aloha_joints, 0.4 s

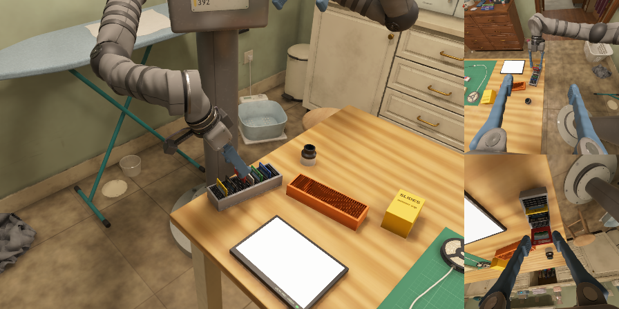R joints 63 15 -51 64 -140 116 70, 613 -38 102, -16 44 -89, -94 -35 0, 49. L joints 54 50 -11 144 -127 113 -25, 398 150 396, 49 -60 -63, -85 -49 -20, 124. Camera 1285 -156 669, -77 12 -62, 16 99 -1
[0.949, 0.876, -0.193, 2.510, -2.212, 1.975, -0.439, 1.00, 1.098, 0.268, -0.898, 1.109, -2.437, 2.022, 1.219, 0.39]

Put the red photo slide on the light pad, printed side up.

[0.949, 0.875, -0.194, 2.510, -2.212, 1.976, -0.439, 1.00, 1.127, 0.274, -0.903, 1.120, -2.426, 2.052, 1.224, 0.35]
